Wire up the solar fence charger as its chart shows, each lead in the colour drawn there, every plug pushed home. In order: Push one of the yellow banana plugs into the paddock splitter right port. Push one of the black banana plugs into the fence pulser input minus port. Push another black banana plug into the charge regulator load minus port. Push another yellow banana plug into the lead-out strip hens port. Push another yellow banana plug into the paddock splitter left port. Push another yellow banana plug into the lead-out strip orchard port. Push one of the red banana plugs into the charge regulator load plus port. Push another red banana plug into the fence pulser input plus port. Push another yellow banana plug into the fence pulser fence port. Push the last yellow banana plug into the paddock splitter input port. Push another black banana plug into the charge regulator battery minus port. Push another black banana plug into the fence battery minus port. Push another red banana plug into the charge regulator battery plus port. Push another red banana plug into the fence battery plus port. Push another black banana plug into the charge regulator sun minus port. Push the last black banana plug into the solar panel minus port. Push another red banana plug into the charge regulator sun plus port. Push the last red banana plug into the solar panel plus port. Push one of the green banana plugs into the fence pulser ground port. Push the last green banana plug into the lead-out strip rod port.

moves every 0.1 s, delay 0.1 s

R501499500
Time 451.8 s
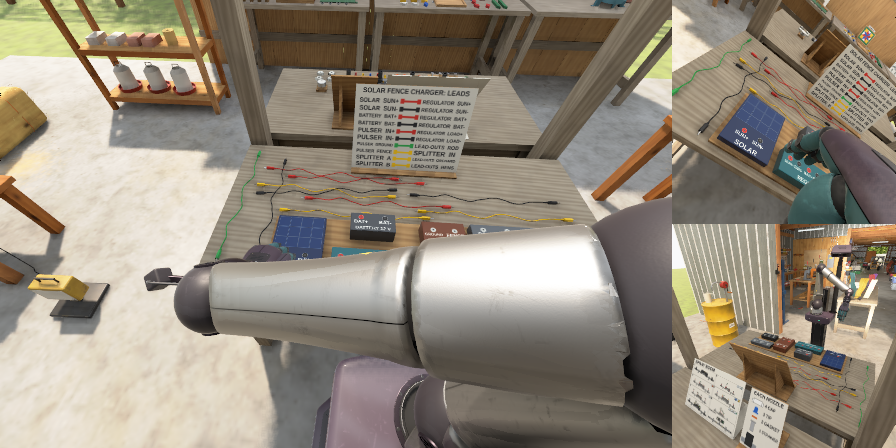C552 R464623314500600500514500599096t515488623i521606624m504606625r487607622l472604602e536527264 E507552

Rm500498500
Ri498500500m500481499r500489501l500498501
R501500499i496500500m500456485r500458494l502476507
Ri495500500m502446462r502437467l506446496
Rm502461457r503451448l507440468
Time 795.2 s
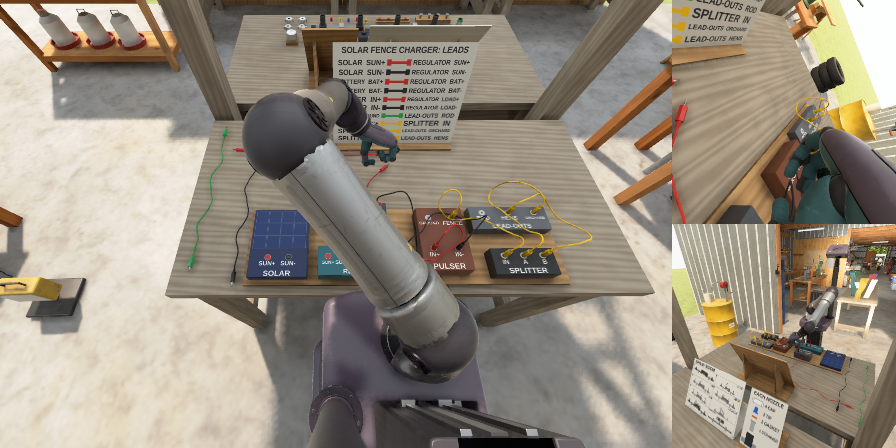C562 R532653387505596472599498513013t517528606i518566608m506544574r490540566l479539560e486561318 E500562

R521535552519533501500
R518550543517530499500
R513558530514525499500
R508561515511520498500
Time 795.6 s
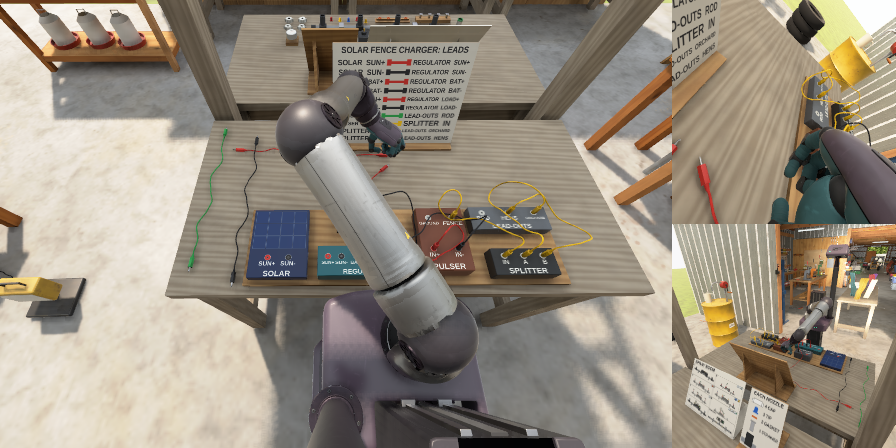C562 R537668403499600491597499476013t517528606i518566608m506544574r490540566l479539560e490579333 E500562

R503552505508514498500
R501539500506509499500
R500523499504505500500
R501511499
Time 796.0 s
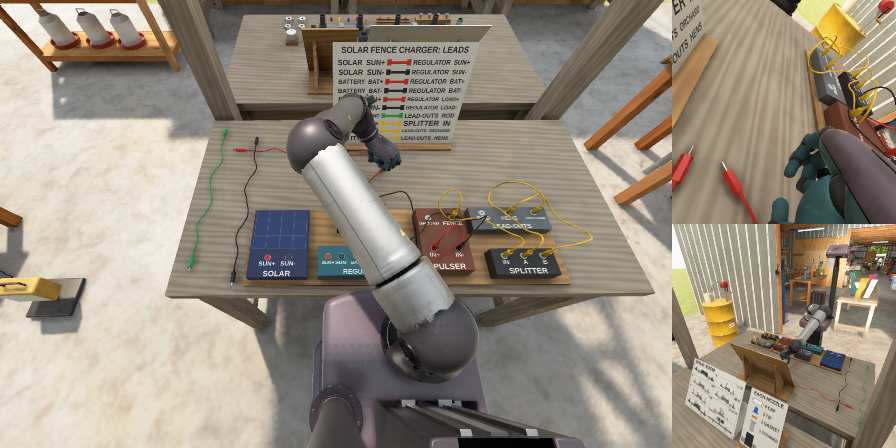C562 R538683405500600499593500463013t517528606i518566608m506544574r490540566l479539560e490589338 E500562

hold
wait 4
R501498499
R501498498
hold
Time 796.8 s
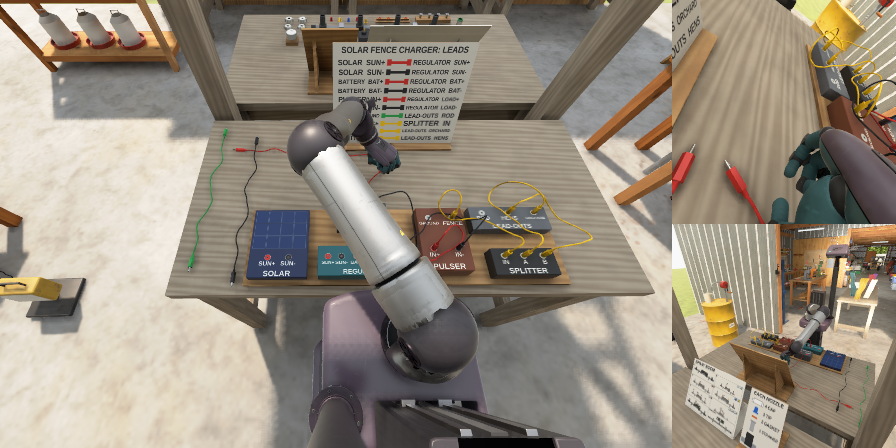C562 R538684405500600500593500463013t517528606i518566608m506544574r490540566l479539560e490589338 E500562

hold
hold
R503502503
R505506507500501500500
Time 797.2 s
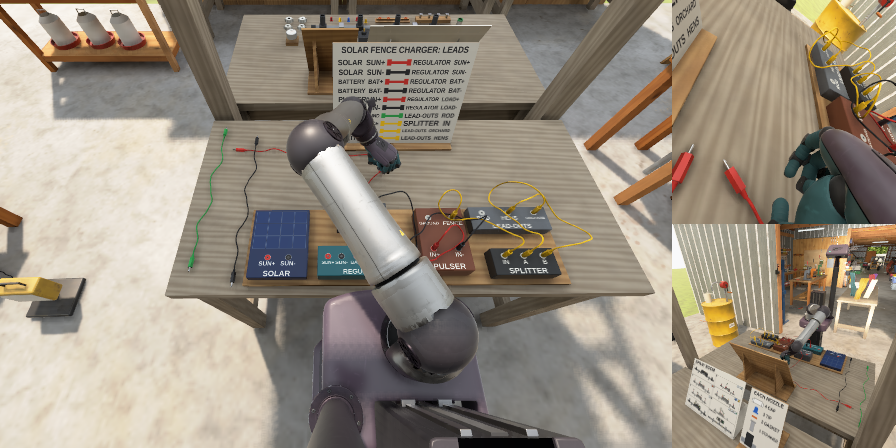C562 R538684405500600500593500463013t517528606i518566608m506544574r490540566l479539560e490589338 E500562

R509515514500502500500
R511524518500504499500
R510531516
R507532511500502500500
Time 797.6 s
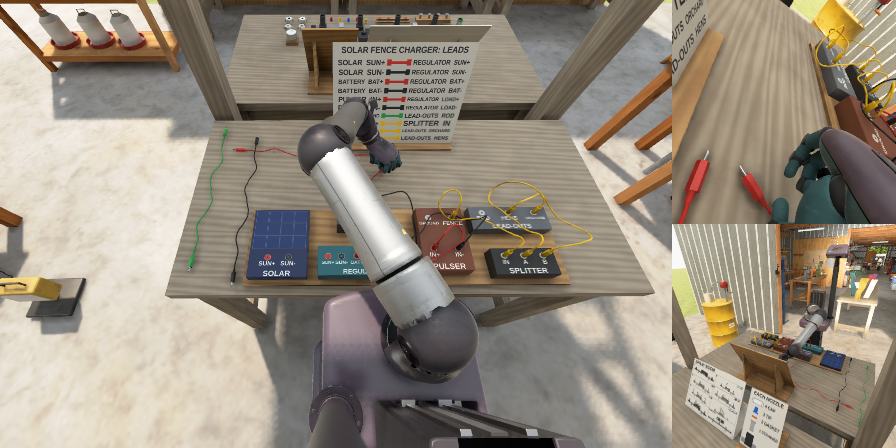C562 R541691411501600499591499460013t517528606i518566608m506544574r490540566l479539560e495598343 E500562

R504526505
R502518501
R501509499
hold
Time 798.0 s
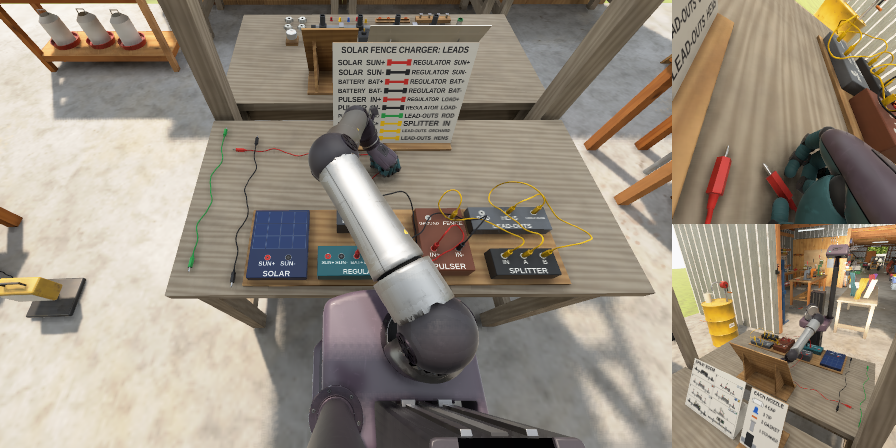C562 R542698412500600499591499459012t517528606i518566608m506544574r490540566l479539560e498604345 E500562

R500501499
hold
hold
Rt500505500i500495500
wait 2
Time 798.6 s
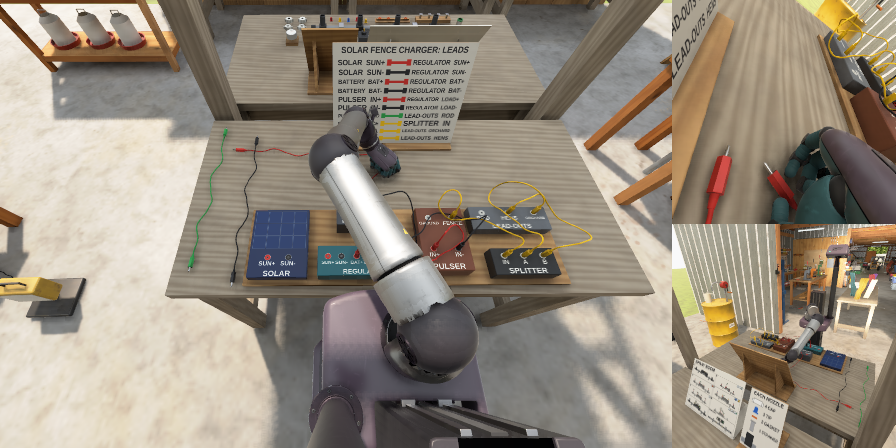C562 R542698412501600500591499459009t517530606i518564607m506543574r490540566l479539560e498604345 E500562

Ri500496501
Ri500496501
Rt501501499i501497499
Rt501511494i502489494m500500497r500500497l500500498
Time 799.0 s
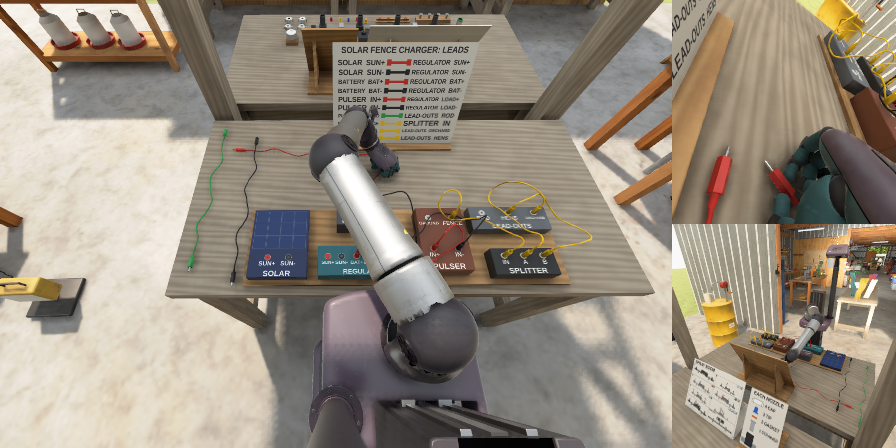C562 R542698412501600500591499459005t517532606i518560608m506543574r490540566l479539560e498604345 E500562

Rt503520488i504482488l501500497
R500497499t503522487i504482487m500500497r500500497
R501491499t503523487i504480487m500500497r500500497l501501497
R501482499i504480488m500500497r500500497
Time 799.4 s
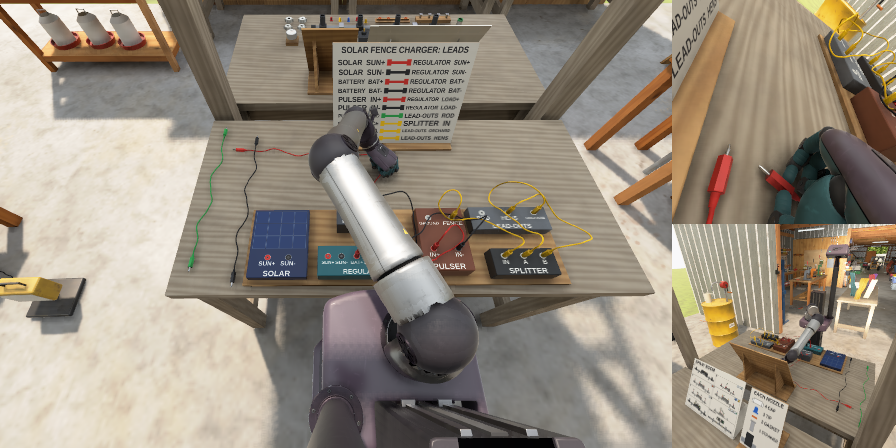C562 R542698412500600500591500459000t518535604i519557606m506544571r490540563l479539557e498604345 E500562

R501472499i504479487m500500497r500500497l500500498
R501469499i505479485m500500497r500500497l500500498
R501472499
R501480499t504522485i505479483m500500497r500501497l500501498
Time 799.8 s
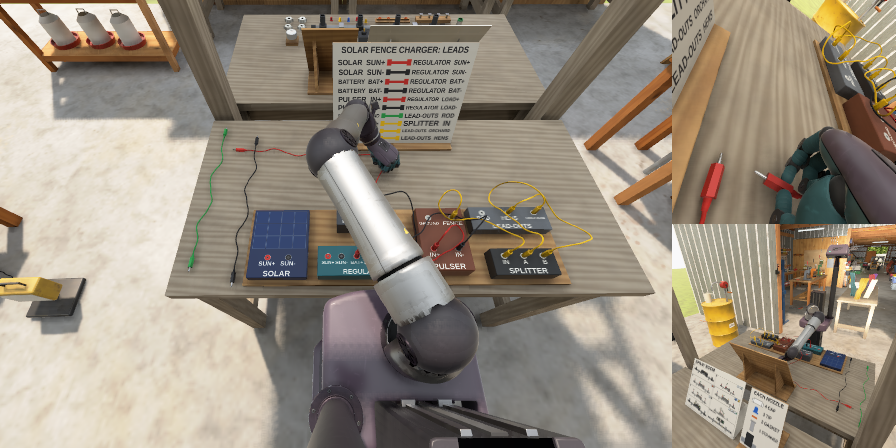C562 R542690412500600500591500459000t517536606i518557608m507544567r490540559l479540554e497597343 E500562

R501489499
hold
Rm500501498r500501499l500501499
hold
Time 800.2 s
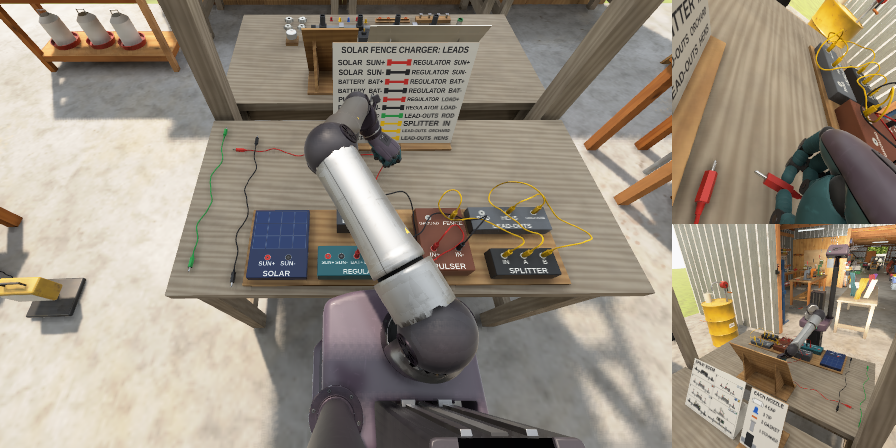C562 R542686412500600500591500459000t517536606i519557608m507544563r490541557l478541552e497596343 E500562

hold
R499492495499498501500r499501499
R497482491497494501500
R493467483492486503500
R489455477487479504500
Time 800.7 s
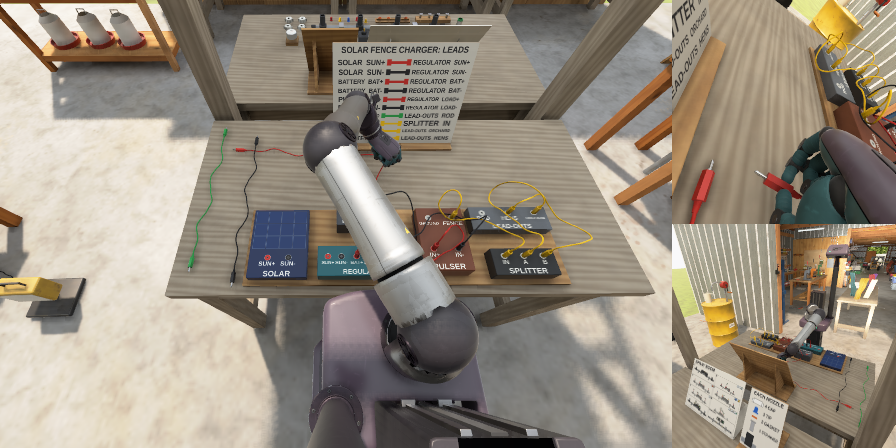C562 R541683410500600498593500463000t517536606i519557608m507545563r490542556l478542551e495591341 E500562

R486452472483472504500
R484457470480468503500
R484466470479466501500
R484472471478466498500
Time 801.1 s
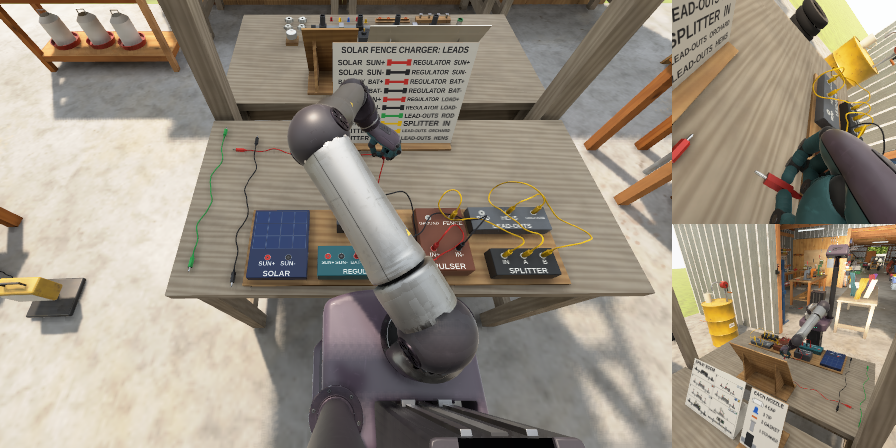C562 R536668401499597478600500495000t517536606i519557608m507545563r489542556l478542551e491576332 E500562

R483478471478466496500
R482483470479466494500
R480487467480465492500
R479490465480465491500
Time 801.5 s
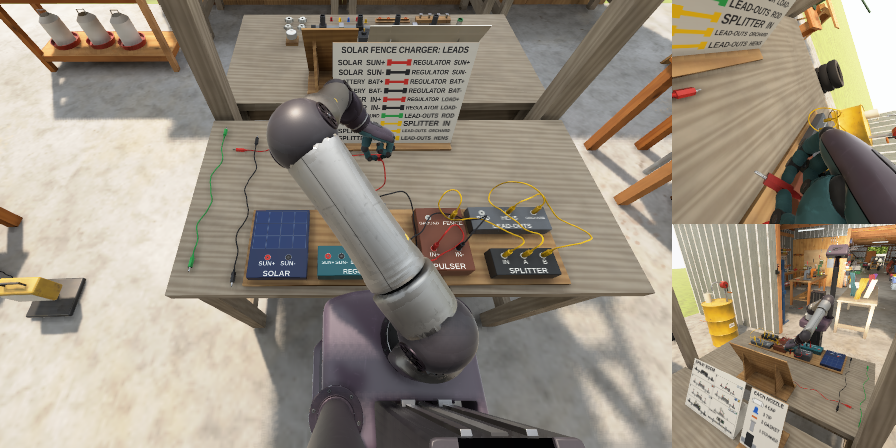C562 R530660391517589457594499535000t517536606i519557608m507545563r489542556l478542551e485568322 E500562

R477492460481465489500
R475495455483466487500
R471497447485467485500
R469500443488470486500
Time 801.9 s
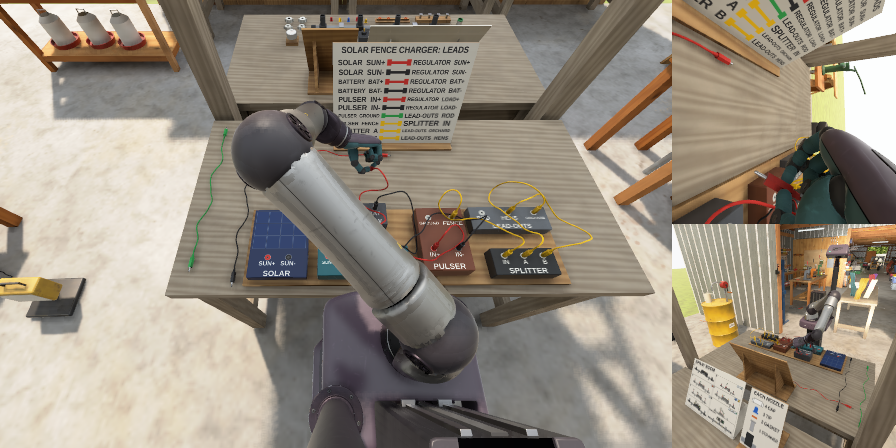C562 R523657377547574452572500570000t517536606i519557608m507545563r489542556l478542551e476563307 E500562

R473508449491478489500
R481517460495486493500
R490521476497493496500
R496520489
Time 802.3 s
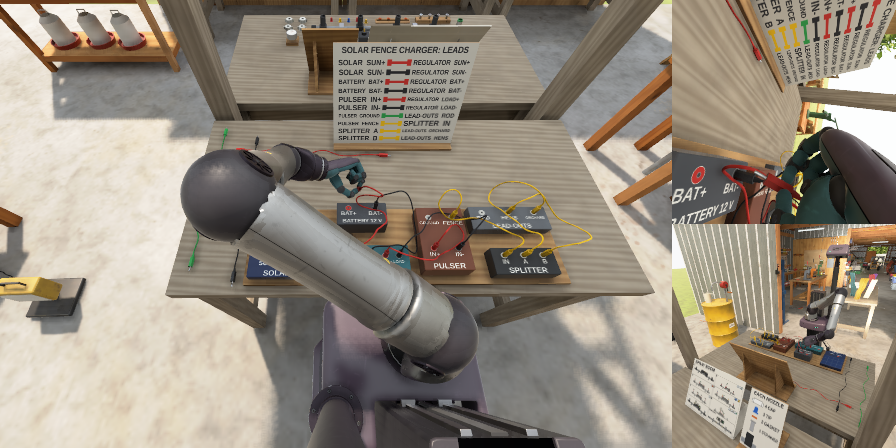C562 R515660362567563460552500586000t517536606i519557608m507545563r489542556l478542551e469563294 E500562

R500513496t505521486r500501500
hold
hold
hold
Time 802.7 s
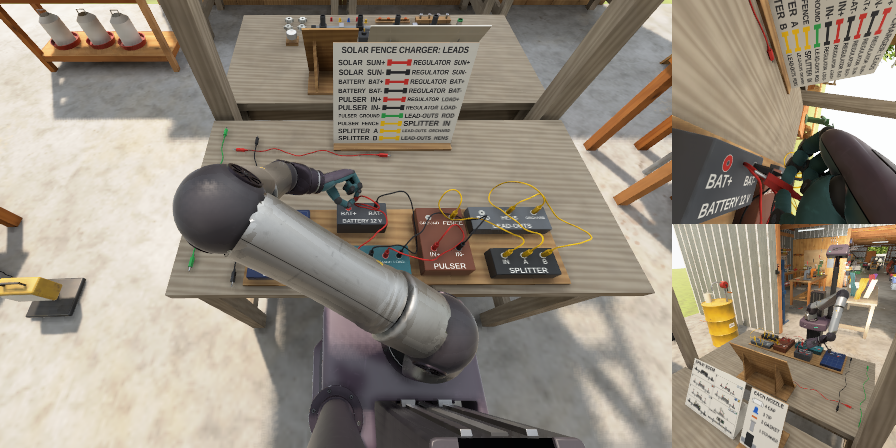C562 R514664360568561460550500586000t518536606i519557608m507545563r490543556l478542551e467566294 E500562

hold
hold
R503506500498498501500
R504512500497497502500
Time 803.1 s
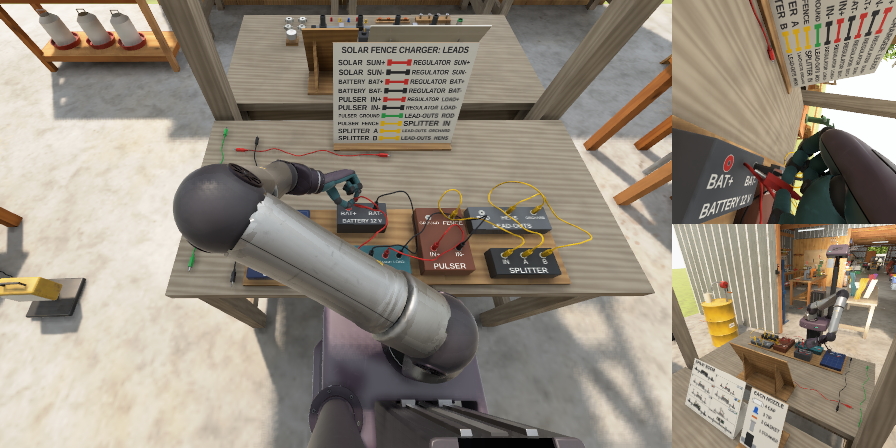C562 R514664360568562460551500586000t518536606i519557608m507545563r490543556l478542551e468566295 E500562

R505517500497497502500
R505517500
R503514499
R502510499
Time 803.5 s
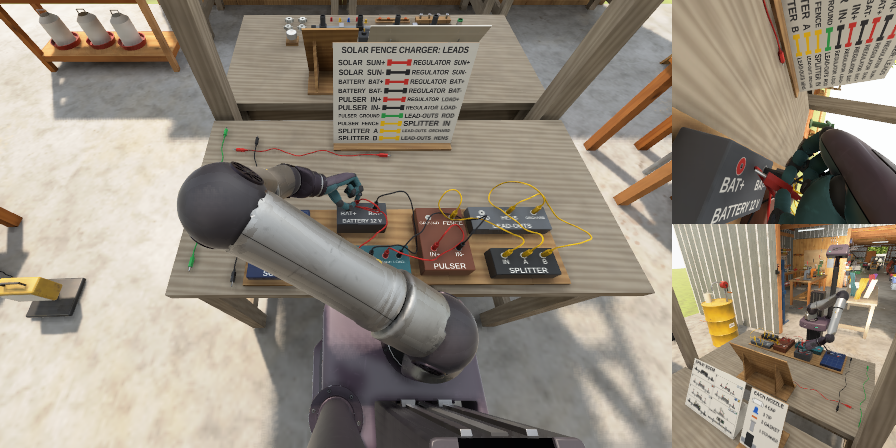C562 R516670360568561460548504588000t518536606i519557608m507545563r490543556l478542551e467568297 E500562

R501506499
R501503499
hold
hold
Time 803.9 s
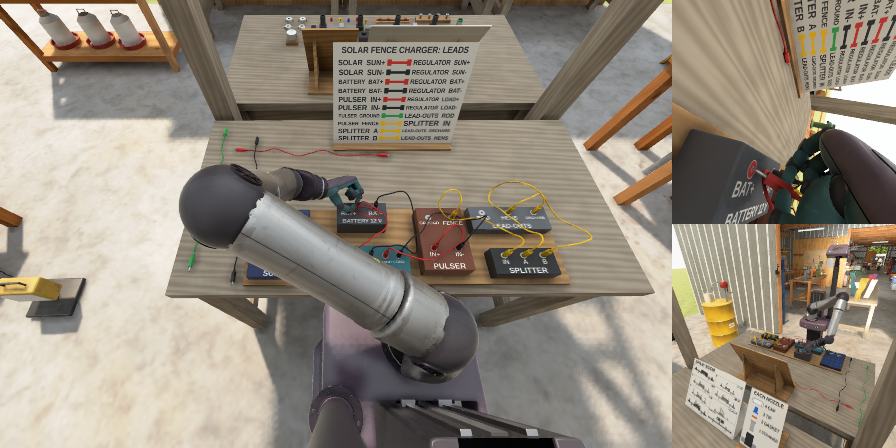C562 R516672360568562460548504588000t518536606i519557608m507545563r490543556l478542551e466570298 E500562

R499501499
R497501499
R495501499
R494501499
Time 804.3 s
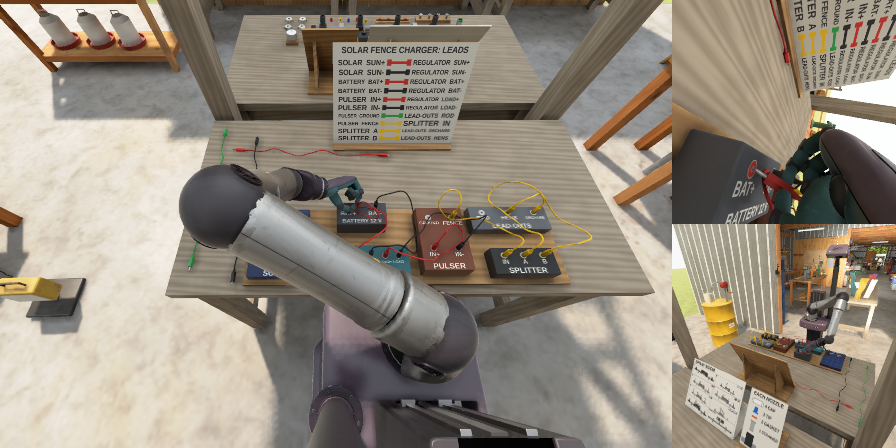C562 R515672360568562460548504588000t518536606i518557608m507545563r490543556l478542551e466570297 E500562

R493501499
R494501499
R494501501
R493501502
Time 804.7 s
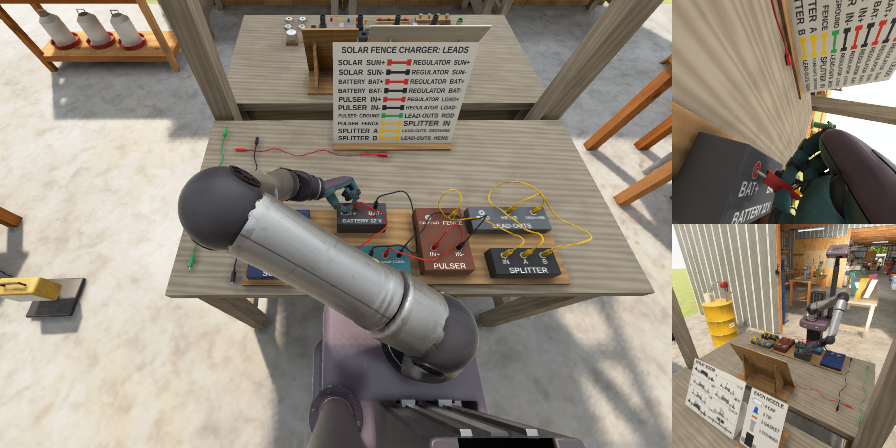C562 R513672360568562460548504588000t518536606i518557608m507545563r490543556l478542551e466570297 E500562

R492501504
R492502505
R492503505
R492503505
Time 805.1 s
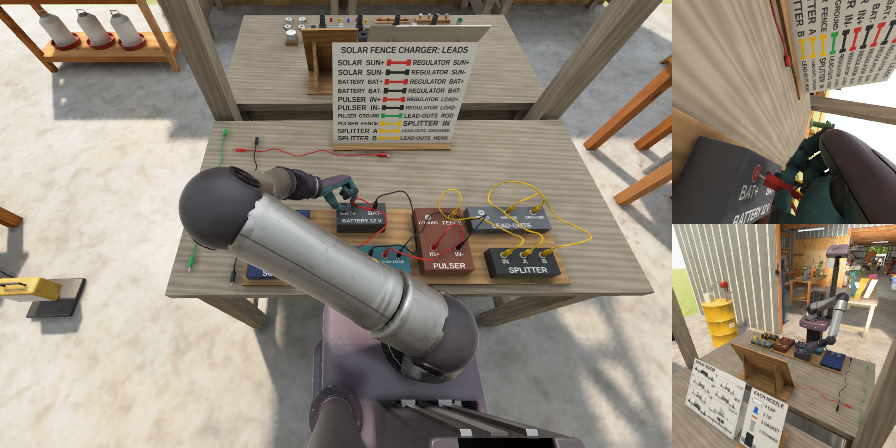C562 R512672362568561460548504587000t517536606i518557608m507545563r490543556l478542551e465571298 E500562

R493503504i506478481
hold
hold
hold
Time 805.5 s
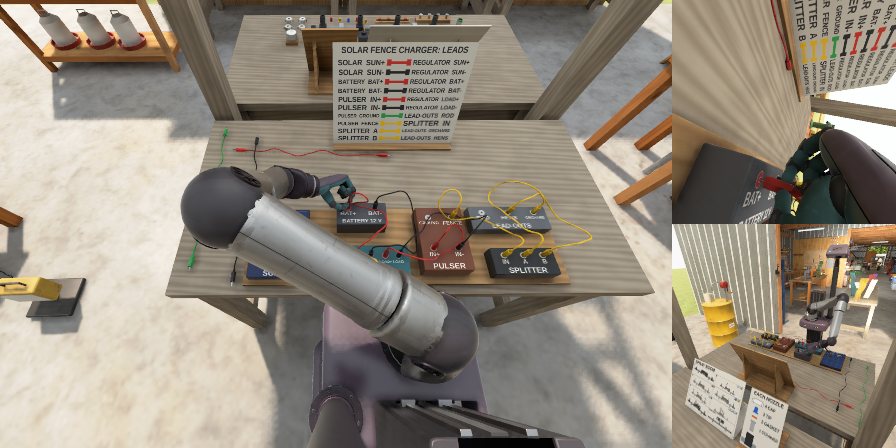C562 R510673363568561460548504587000t517536606i518558608m507545563r490543556l478542551e465572299 E500562

R496501501
R495501502
R496503501
R499504499t504525482i506476481
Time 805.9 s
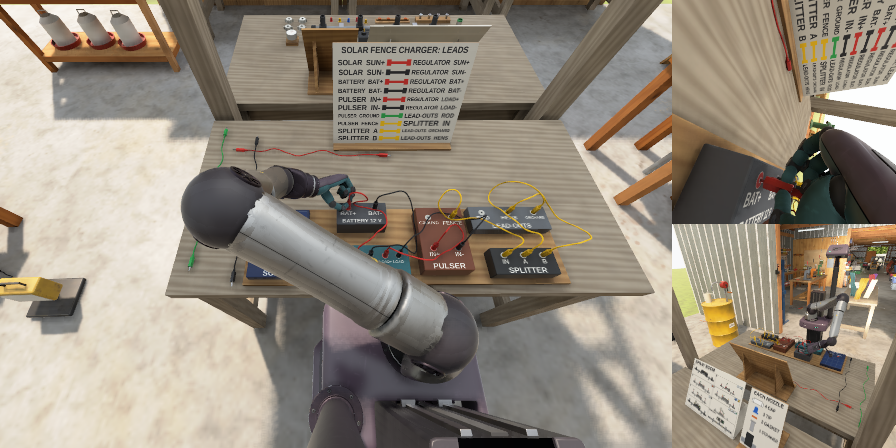C562 R510673363568561460548504588001t517535606i518558608m507545563r490543556l478542551e465572299 E500562

R500505498
R500507497
R499508497
R498509497
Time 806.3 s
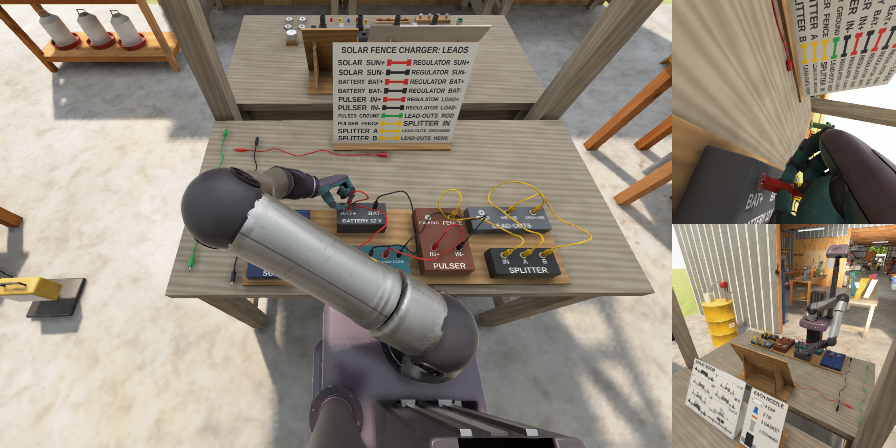C562 R510674363568561460548503588001t517536607i518558608m507545563r490543556l478542551e465573299 E500562

R498508497
R498507496
hold
hold
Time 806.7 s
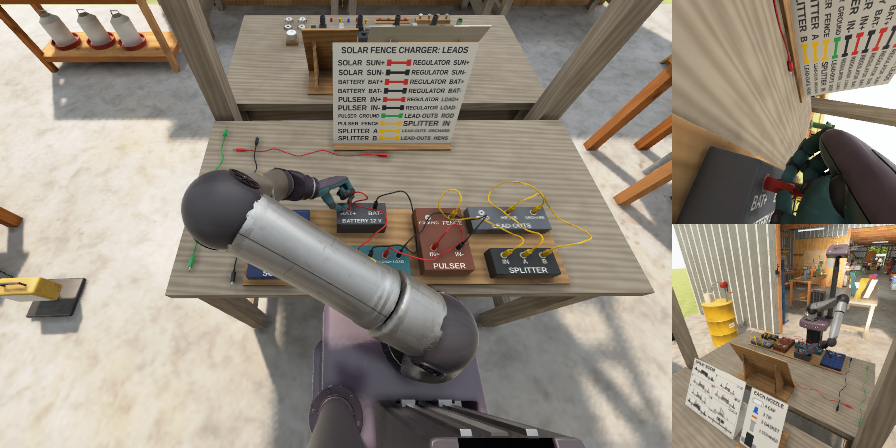C562 R510675363568561460548503588000t516536606i518558608m507545563r490543556l478542551e464574299 E500562

R499506496t504522485i505477484m500500501
R500504496t503512494i503489492m500499505r500498504l501499503
R500502496t502496499i500503498m500500506r501496505l501497505
R500501496t501491501i498508499m500498508r500499505l500499504
R500499497t501488503i497508499m500500507r500500504l500499502
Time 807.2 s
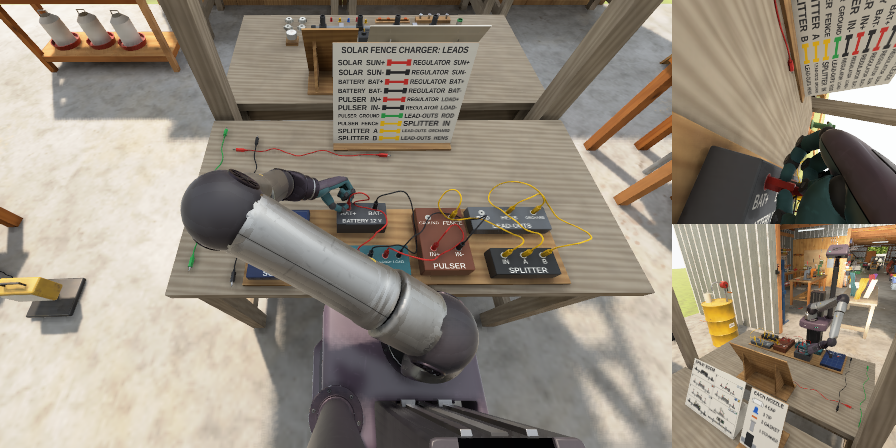C562 R510675362568562460548503588003t517535605i519561608m507544568r490540560l479539555e464573298 E500562

R502497498t500493501i498507500r500500504l500500502
Ri499502500r500500504
Rt500501499i500499500r500500505l501500502
Rr500500505
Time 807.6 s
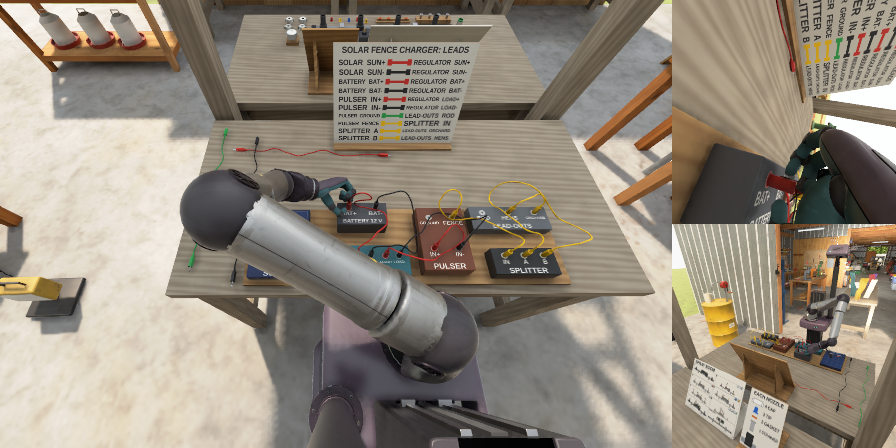C562 R510675362568562460548504588015t517526607i517568608m507544574r490540565l478539557e465573298 E500562

Rm499500501l500500502
hold
Rl500500501
R499497500t500498500i500502500m500500501
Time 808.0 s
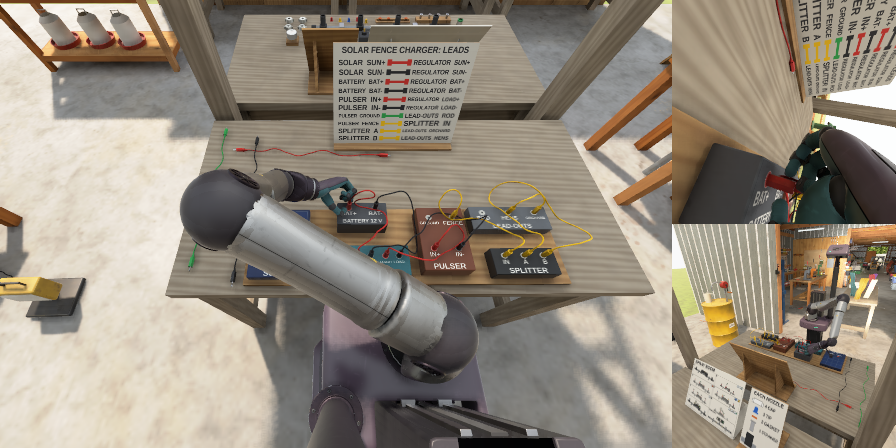C562 R510675362568561460548504588013t517527606i517567607m506544574r490540569l478539560e465573298 E500562

R493491503
R489481505i500501500r500500499
R488470505501500501500
R488457502499499505500r500500498
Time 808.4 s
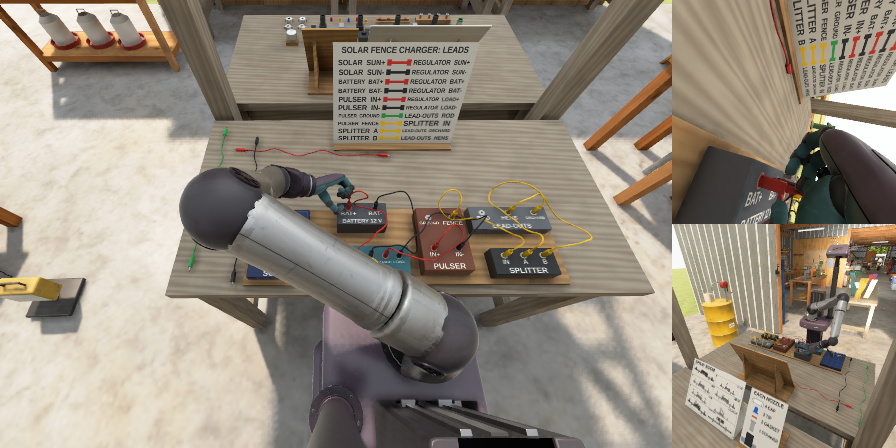C562 R507670363568562460548504588016t517525606i517569608m506544575r490540568l479539560e466570297 E500562

R486445497496497511500m500500499r500500498
R475446490490491516500
R458460480483483518500
R445477474478475517500
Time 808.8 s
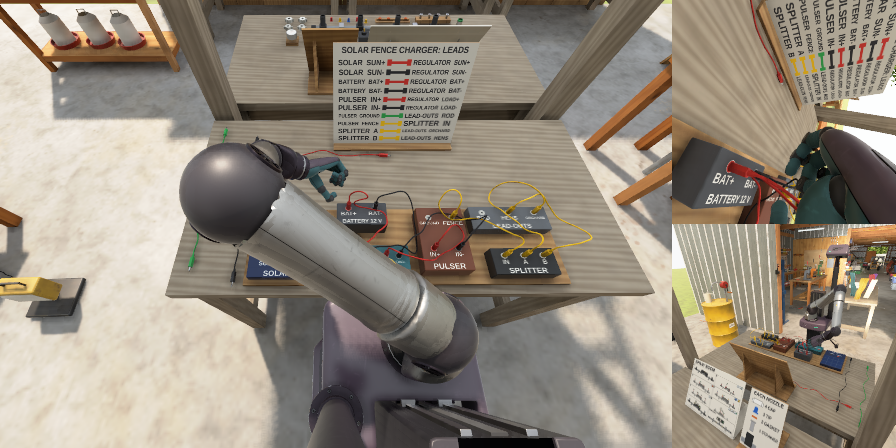C562 R498653361561568460538519591016t517525606i517569607m506544574r490540566l479539560e477552292 E500562

R441489471475471516500
R445494473474469516500
R450497475474468516500
R454498477475467516500
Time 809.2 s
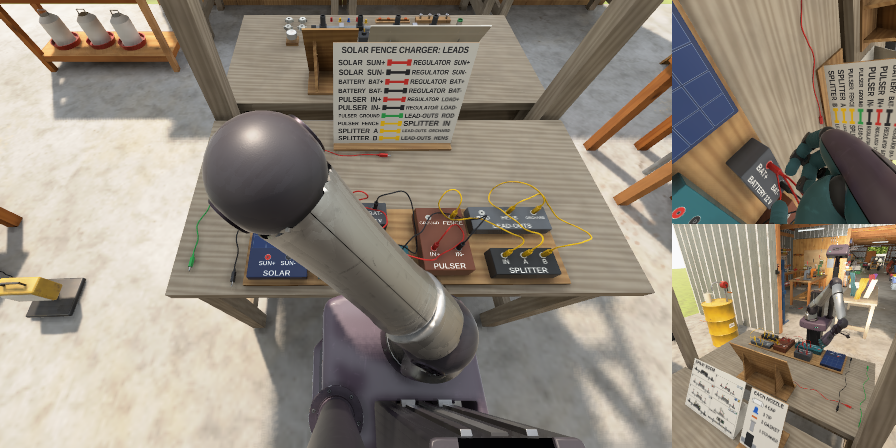C562 R479650352563568462499550587016t517525606i517569607m506544574r490540566l479539560e487544291 E500562

R456498478476467516500
R459499479478466516500
R461498480479465517500
R462499480481464518500
